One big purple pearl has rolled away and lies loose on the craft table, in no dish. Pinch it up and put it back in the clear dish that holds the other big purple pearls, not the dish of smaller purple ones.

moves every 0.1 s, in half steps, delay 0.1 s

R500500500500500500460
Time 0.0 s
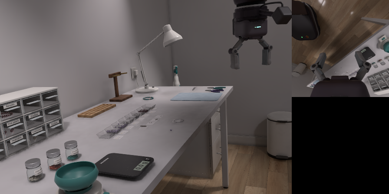C512 R553521401500600500406500466070e576473412

R496500517500502500460
R487500540500508500460
R478500567500512500460
R475500587500514500468
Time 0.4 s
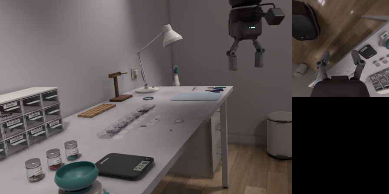C512 R551521409500600500404500471043e574473419

R472500597500516500500
R471500599500518500500
R470500598500518500500
R471500596500518500500
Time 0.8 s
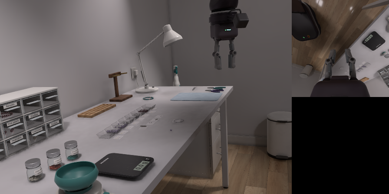C512 R544521430500600499401500484024e568473438

R471500596502518501500
R470500598502518501500
R470500598500516500500
R470500598500516500500
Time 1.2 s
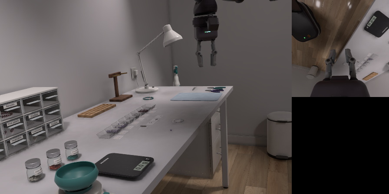C512 R537521452500600499400500497024e562473456

R472500597503518499500
R472500597503518499500
R470500598500518500500
R470500598500518500500
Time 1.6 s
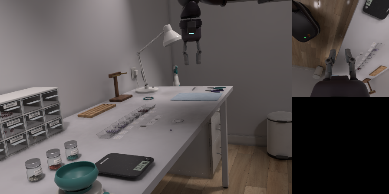C512 R530521473500600499401500511024e556473474

R470500598502516501500
R471500596502516501500
R471500596500518500500
R470500598500518500500
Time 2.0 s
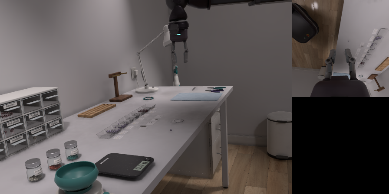C512 R524521495500600499403500524024e549473493

R470500598502518501500
R471500596502518501500
R475500582501514498500
R482500562501510498500
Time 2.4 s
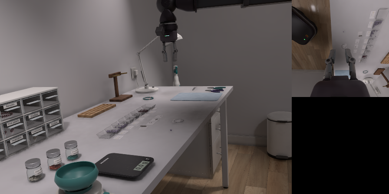C512 R517521515500600499407500536024e542473511

R491500535502506501500
R497500512
hold
hold
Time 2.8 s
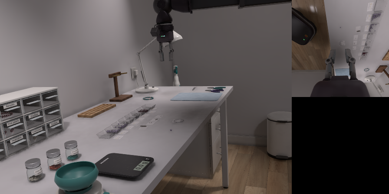C512 R516521520500600500408500538024e541473515

hold
R500502500
R500510500e500510500
R500520500e500520500
R500528500e500528500
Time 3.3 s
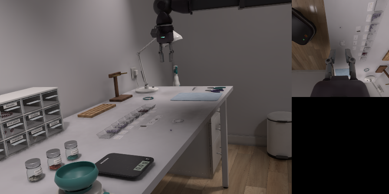C512 R516524520500600500408500538024e541475515

R500536500e500536500
R500546500e500542500
R500554500e500544500
R500558500e500544500
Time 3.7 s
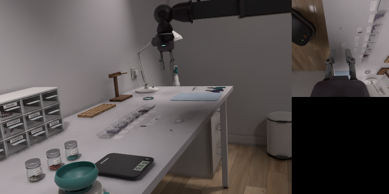C512 R516531520500600500408500538024e541481515

R500556500e500544500
R500556500e500544500
R500556500e500544500
R500558500e500544500
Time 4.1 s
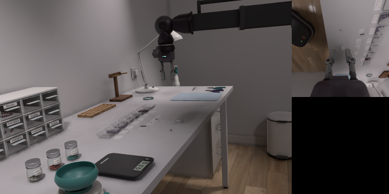C512 R516543520500600500408500538024e541494515

R500558500e500544500
R500558500e500544500
R500558500e500544500
R500556500e499544502
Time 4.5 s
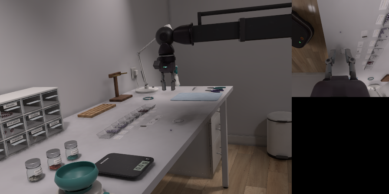C512 R516553520500600500408500538024e541504515

R500556500e499544502
R500556500e499544502
R502558501e499544502
R502556501e499544502
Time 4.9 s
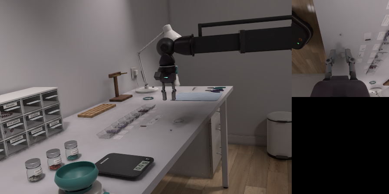C512 R516563520500600500408500538024e541514515

R500556500e499544502
R500558500e497544501
R500556500e499544502
R500556500e499544502
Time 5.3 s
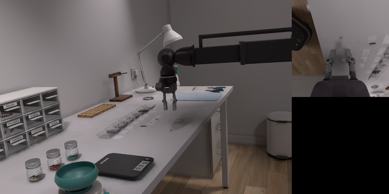C512 R516571520500600500408500538024e541521515

R500554500e499544502
R500550500e499544502
R500542500e499542502
R500530500e499530502
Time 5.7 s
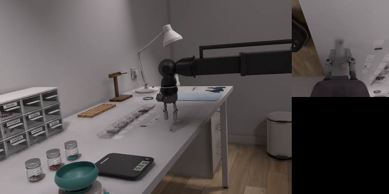C512 R516582520500600500408500538024e541534515

R500514500e499516502
R500504500
hold
hold
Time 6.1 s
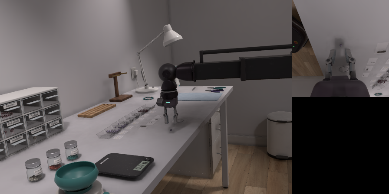C512 R516584520500600500408500538024e541536515

R497498498
R495498497
R497500498
hold
hold
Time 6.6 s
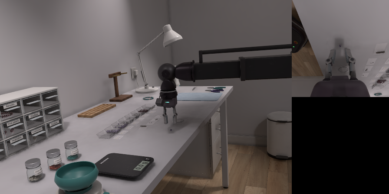C512 R515584519500600500408500538024e540535514

R500504500
R500518500e500518500
R500530500e499532502
R500534500e499534502
R500526500e499526502
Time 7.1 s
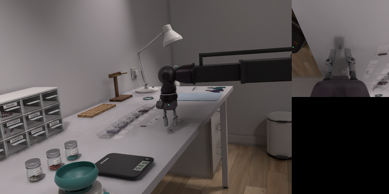C512 R515589519500600500408500538024e540541514

hold
hold
hold
hold
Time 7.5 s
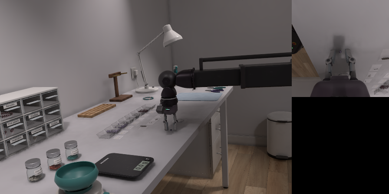C512 R515591519500600500408500538024e540542514

R500500500500500500482
hold
hold
hold
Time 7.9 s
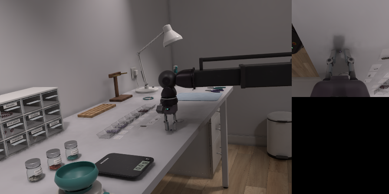C512 R515591519500600500408500538009e540542514

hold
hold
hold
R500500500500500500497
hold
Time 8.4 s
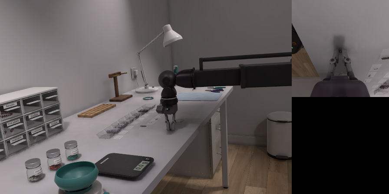C512 R515591519500600500408500538007e540542514

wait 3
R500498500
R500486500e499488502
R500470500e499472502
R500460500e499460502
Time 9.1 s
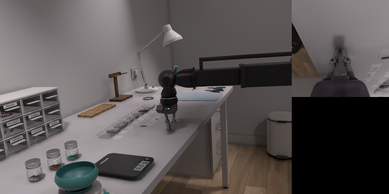C512 R515589519500600500408500538007e540539514

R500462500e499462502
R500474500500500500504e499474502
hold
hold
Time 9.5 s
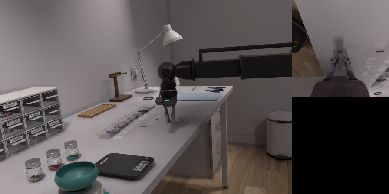C512 R515582519500600500408500538008e540533514

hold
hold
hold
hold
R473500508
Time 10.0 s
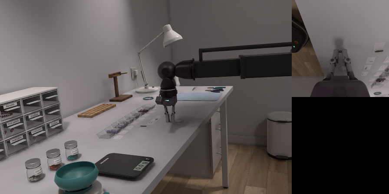C512 R515582519500600500408500538008e540534514

R444500515
R416500520
R401500524
R394500527
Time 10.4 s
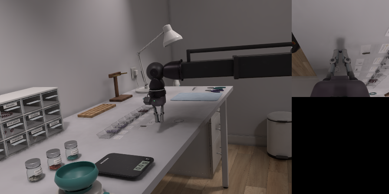C512 R498582523500600500408500538007e523534518

R394500527
R395500525
R395500525
R394500527
